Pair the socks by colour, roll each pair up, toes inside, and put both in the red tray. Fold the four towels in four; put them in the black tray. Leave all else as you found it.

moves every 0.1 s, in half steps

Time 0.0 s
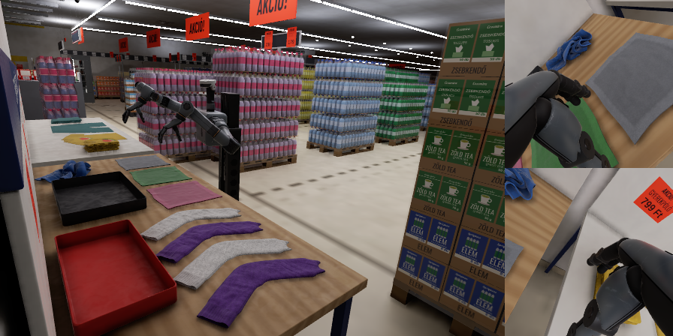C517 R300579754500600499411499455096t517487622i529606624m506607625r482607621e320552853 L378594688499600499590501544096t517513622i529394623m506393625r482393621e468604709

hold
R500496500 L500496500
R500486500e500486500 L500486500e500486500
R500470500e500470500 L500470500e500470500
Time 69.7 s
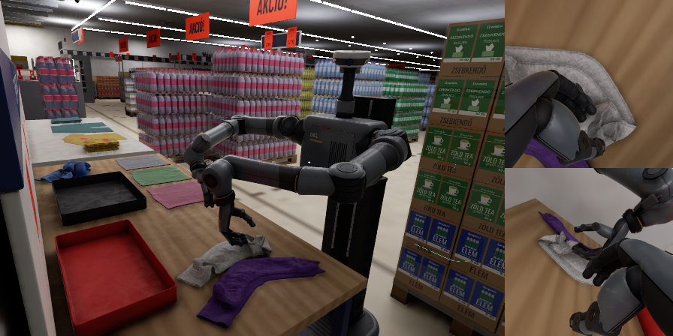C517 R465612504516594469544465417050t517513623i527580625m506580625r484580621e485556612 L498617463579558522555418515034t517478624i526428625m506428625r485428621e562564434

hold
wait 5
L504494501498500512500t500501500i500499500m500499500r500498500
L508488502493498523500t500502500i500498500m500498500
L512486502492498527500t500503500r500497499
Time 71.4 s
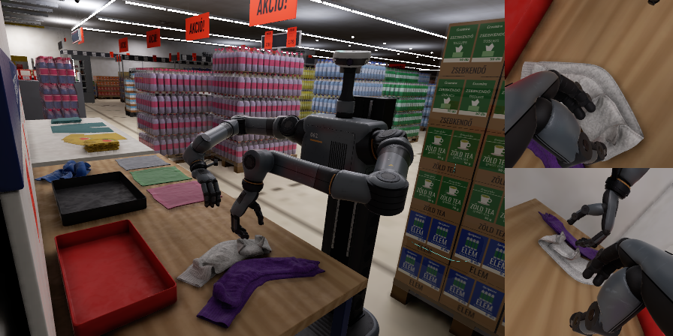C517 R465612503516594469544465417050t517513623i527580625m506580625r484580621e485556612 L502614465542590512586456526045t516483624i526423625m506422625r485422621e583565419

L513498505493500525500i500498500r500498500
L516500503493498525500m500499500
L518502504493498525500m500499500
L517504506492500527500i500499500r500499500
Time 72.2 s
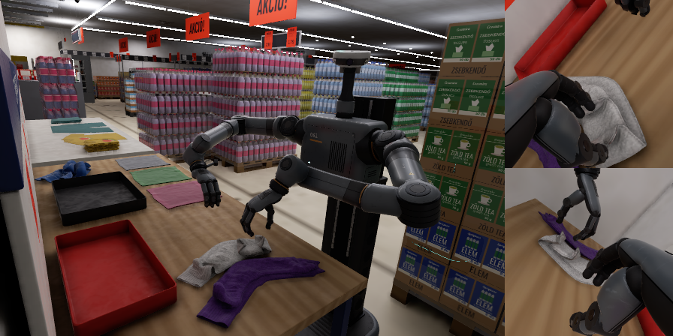C517 R465612504516594469544465417050t517513623i527580625m506580625r484580621e485556612 L508615466501600500595499530050t517486624i527420625m506420625r484420621e602570415

L517514506493500525500t500501500i500499500m500499500r500499500
L515514505493500523500
L513514505494500519500t500501500i500499500m500499500r500499500
L509514504495500513500
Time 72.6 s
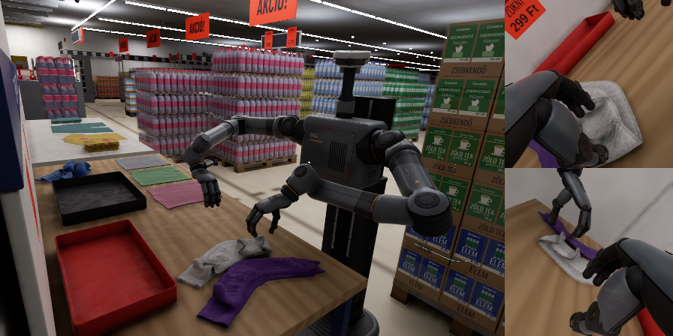C517 R465612504516594469544465417050t517513623i527580625m506580625r484580621e485556612 L511618467484599495594517530052t517487624i527419625m506419625r484419621e609576415

L505516503496500507500
L502516500499500504500
L500516500
L500516500
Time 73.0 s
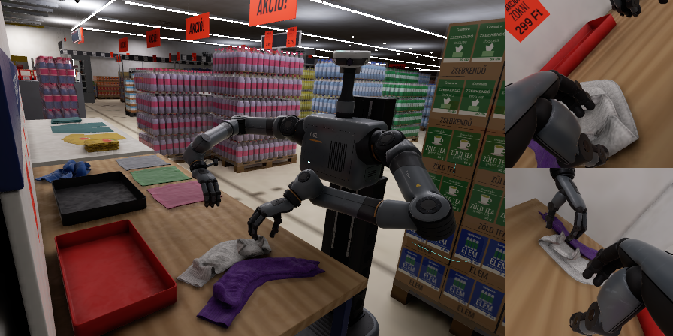C517 R465612504516594469544465417050t517513623i527580625m506580625r484580621e485556612 L511622468480598494593521530053t517488624i527419625m506419625r484419621e612578416

L502518500
L502520500
L500522500e500504502
L500522500
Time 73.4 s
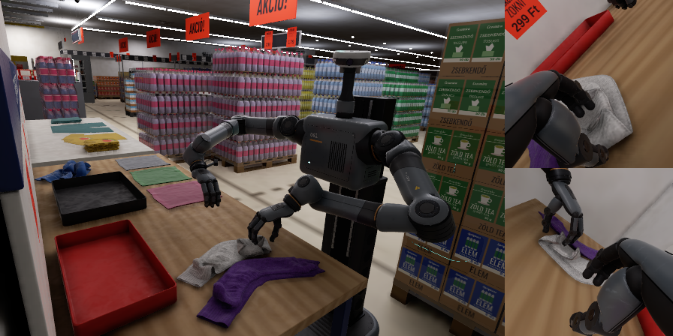C517 R465612504516594469544465417050t517513623i527580625m506580625r484580621e485556612 L511626468480598494593521530053t517488624i527419625m506419625r484419621e612580417

L500522500
L500512500
hold
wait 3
L498502500t500498500i500501500m500501500r500505500
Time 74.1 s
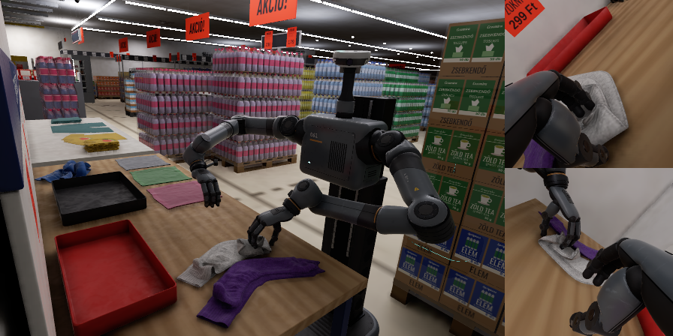C517 R465612504516594469544465417050t517513623i527580625m506580625r484580621e485556612 L511629468480598494593521530053t517488624i527419625m506419625r484419621e612581417

L496502499500500498500t500493500i500503500m500502500r501506500
L494502499501500496500t500495500i500505500m500505500r500504500
L495502497i500502500m500501500r500503500
L495500497500500498500t500493499i500504499m500503499r500504500
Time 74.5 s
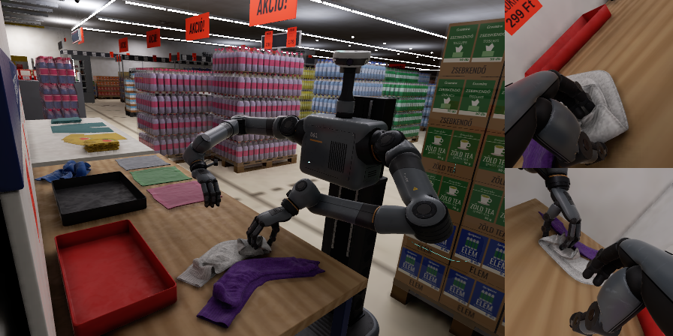C517 R465612504516594469544465417050t517513623i527580625m506580625r484580621e485556612 L510629467482598494594519530045t517483624i526422625m506422625r485424621e611581417

L496502497i500504499m500502499
L496502499500500498500t501491499i500505500m500504500r500503500
L496502499t500496500i500503500m500503500r500503500
L494500499500500498500t500499501i500502501m500503501r500504500
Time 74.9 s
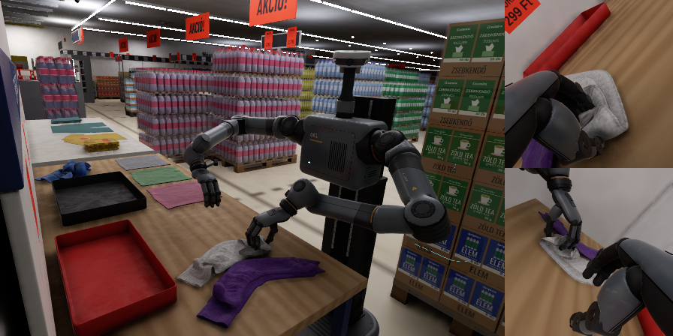C517 R465612504516594469544465417050t517513623i527580625m506580625r484580621e485556612 L510630467484599495594517530033t517475623i526427624m506425624r485428621e610581417

L496500499t500499501i500504500m500504500r500505500
Lt500498500m500504500r500505500
L498500500500500498500t500496500i500505500m500507500r500505500
L496500499t500496500i500505500m500505500r500504500
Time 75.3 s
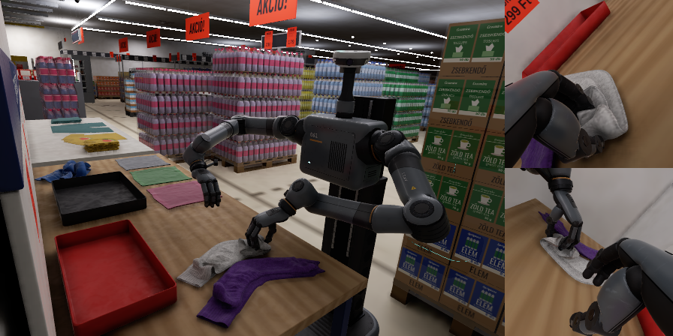C517 R465612504516594469544465417050t517513623i527580625m506580625r484580621e485556612 L509630467485599495594516530027t517474623i526431625m506430624r486434621e609581417

L496500499m500506500r500505500
L496498499t500497500i500505500m500505500r500504500
L496498499500500498500t500496500i500505500m500505500r500505500
L496500499t500496500i500505500m500505500r500504500
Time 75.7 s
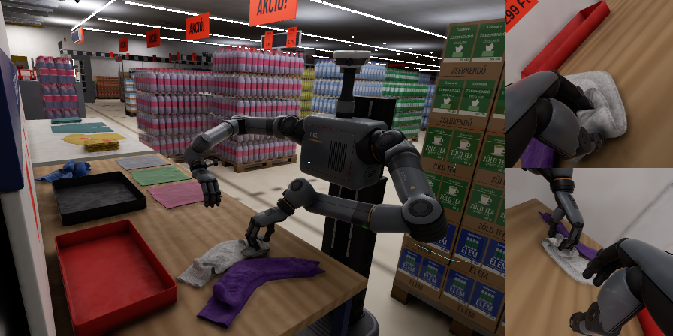C517 R465612504516594469544465417050t517513623i527580625m506580625r484580621e485556612 L508629467486599495594515530018t517470624i525436625m506436625r486439621e608580417

Lt500495500i499505500m500505500
L498500500t500495500i500505500m500505500r500502500
Lt500496499i500503499m500501499r500504500
Lt500492498i500505499m500503499r500505500
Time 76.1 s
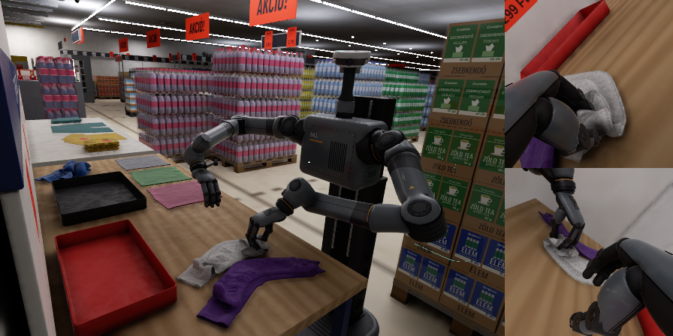C517 R465612504516594469544465417050t517513623i527580625m506580625r484580621e485556612 L507629466486599495594515530008t517466624i525441625m506441625r486442621e607580417

Lt501489497i499507498m500503499r500505500
hold
Lm500503499
Lr500502500
Lt500494498i500504498
Lt500495499i500504499m500502500
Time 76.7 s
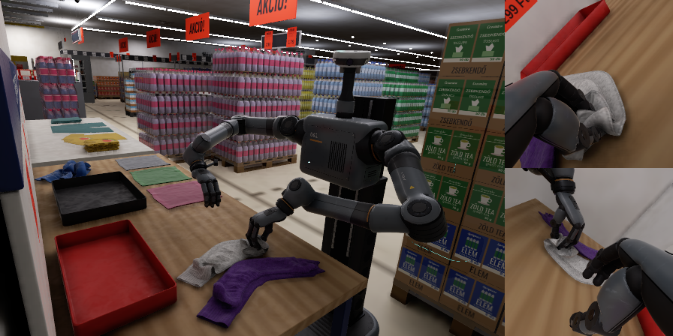C517 R465612504516594469544465417050t517513623i527580625m506580625r484580621e485556612 L507629466486599495594515530005t517464623i524442625m506442625r487448621e607580417

Lt500497499i500503499
Lm500501500
Lt500497499
Li500502500
Lt500498500
hold
hold
Lm500501500r500501500
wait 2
L498494498503500495500r500501500
L495484497505500485500
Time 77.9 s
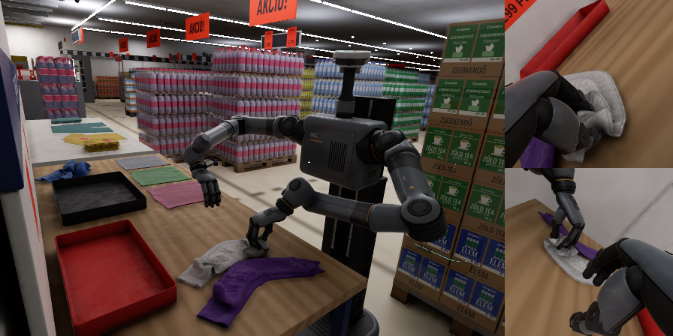C517 R465612504516594469544465417050t517513623i527580625m506580625r484580621e485556612 L507629466488599496595513530006t517465624i524443625m506443625r487449621e607580417

L491478496506500479500
L488478498506500479500
L488478498506498479500
L487480495507500477500e464470497
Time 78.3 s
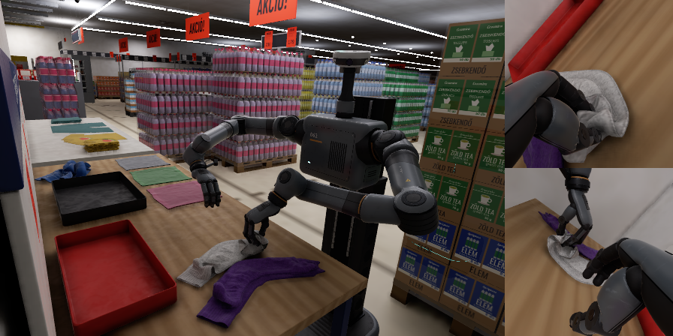C517 R465612504516594469544465417050t517513623i527580625m506580625r484580621e485556612 L506625466504600501595496531006t517465624i524443625m506443625r487449621e600575416

L487484495507500477500e464470499
L487488495509500477500
L485490495509500477500
L483492492507498475500
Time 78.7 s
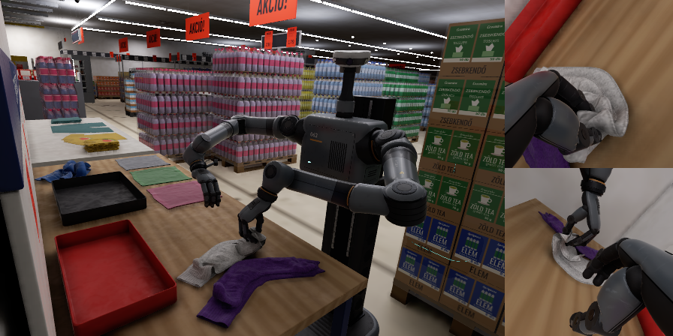C517 R465612504516594469544465417050t517513623i527580625m506580625r484580621e485556612 L504622465521597507593478530006t517465624i524443625m506443625r487449621e592569417

L481494494507498475500
L481494494510496473500
L479496492510496473500
L480498490508496473500
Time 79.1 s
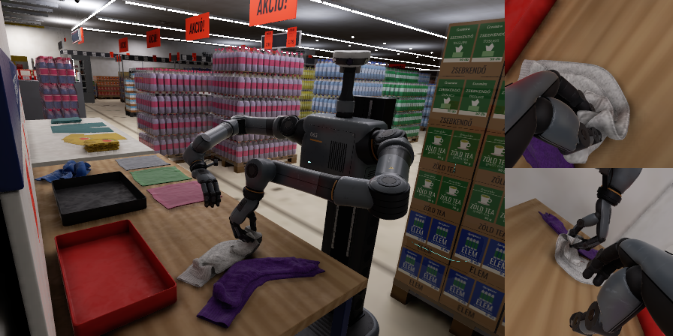C517 R465612504516594470544465417050t517513623i527580625m506580625r484580621e485556612 L500620464540590514586457529006t517465624i524443625m506443625r487449621e582567420

L480498490507496475500
L481498492509496477500
L483500492509496477500
L484504490509496477500
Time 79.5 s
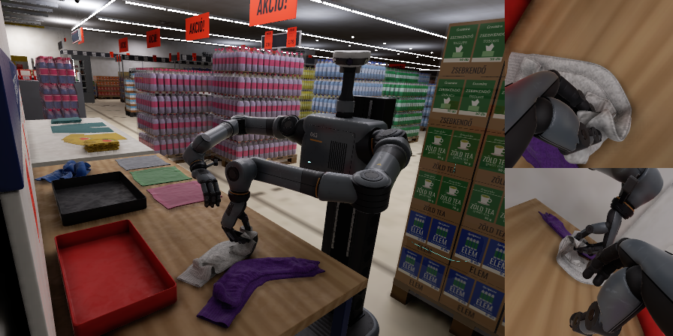C517 R465612504516594470544465417050t517513623i527580625m506580625r484580621e485556612 L496620462556580522575440528006t517465624i524443625m506443625r487449621e573566425

L484506490508496479500
L484508490508496479500
L484508490506496481500
L486510491506498481500
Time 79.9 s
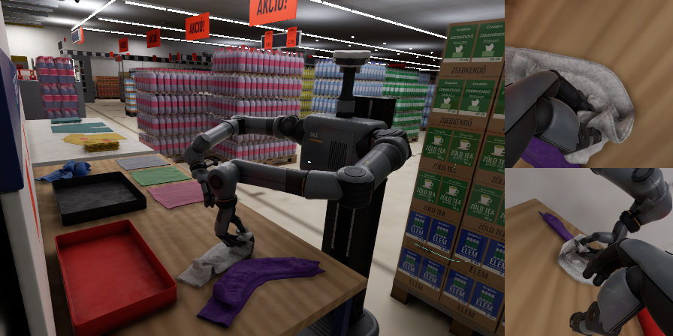C517 R465612504516594470544465417050t517513623i527580625m506580625r484580621e485556612 L493621460567568528563427526005t517465624i524443625m506443625r487449621e565565431

L486514491508498481500
L486514491508496483500
L491510494504496489500
hold
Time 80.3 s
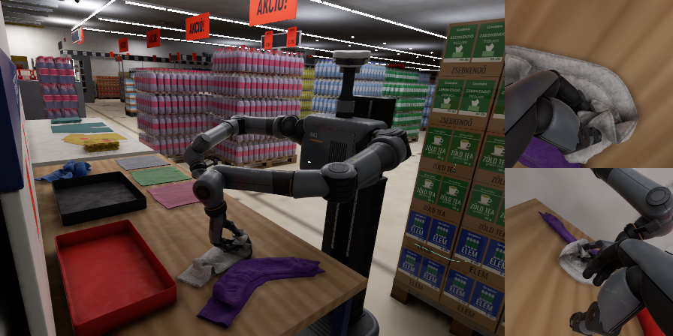C517 R465613504516594470544465417050t517513623i527580625m506580625r484580621e485556612 L490624459575558533553418523005t517465624i524443625m506443625r487449621e558566439

hold
hold
hold
hold
hold
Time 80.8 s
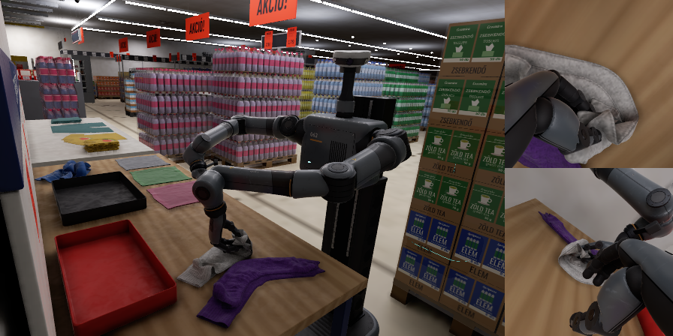C517 R465612504516594469544465417050t517513623i527580625m506580625r484580621e485556612 L490624459574558533553418523005t517465624i524443625m506443625r487449621e558566439

L493502496
L487502493
Lt500498500i500501500r500498500
Lt500500499i500499500m500499500r499494500
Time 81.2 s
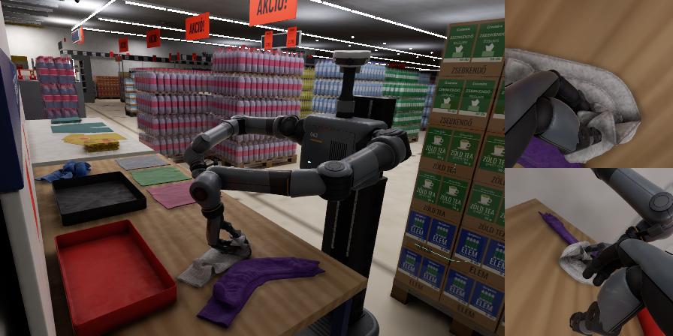C517 R465612504516594469544465417050t517513623i527580625m506580625r484580621e485556612 L489624458575558533553418523006t517465624i524443625m506443625r487449621e556565441

L500500500t500501500i500497500m500497500r499492500
Lt500501499i500497499r499493500
hold
hold
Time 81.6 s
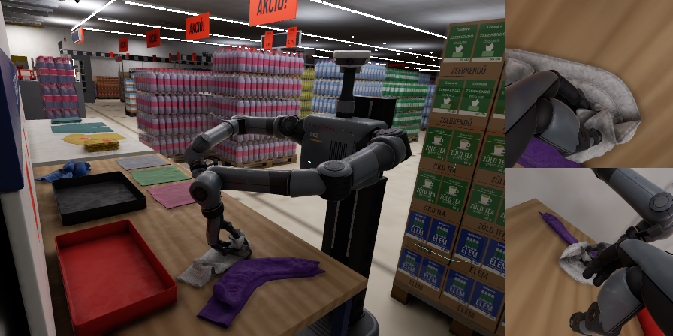C517 R465612504516594469544465417050t517513623i527580625m506580625r484580621e485556612 L489624458574558533553418523009t517466624i525440624m506440625r486441621e556565441

hold
Lt500502500i500498500m500498499r500497500
L500498500
L500496500t500503500i500497500m500497500r500497500
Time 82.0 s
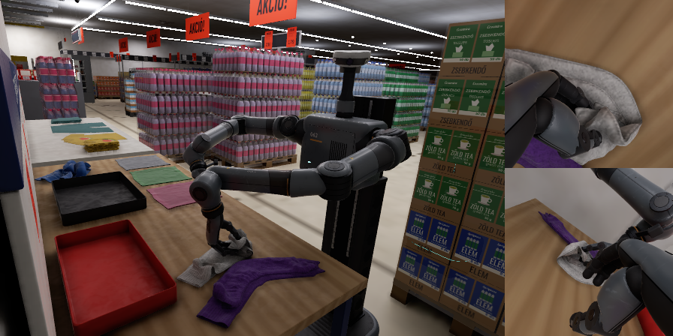C517 R465612504516594469544465417050t517513623i527580625m506580625r484580621e485556612 L489624458574558533553418524013t517468623i525438624m506439624r486438621e556565441

L500494500t500503500m500497500r500497500
L500494500t500503500i500497500m500497500r500497500
L500494500t500504500i500497500m500497500r500497500
L500492500i500497500m500497500r500497500
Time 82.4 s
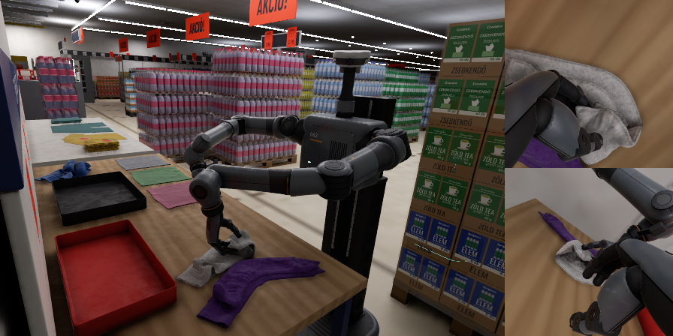C517 R465612504516594469544465417050t517513623i527580625m506580625r484580621e485556612 L488622458574558533553418524020t517472623i525435624m506435624r486435621e556565441

L498490498t500504500i500496500m500496500r500496500
L493490496
L487486495t500504500i500496500m500496500r500496500
L481482492
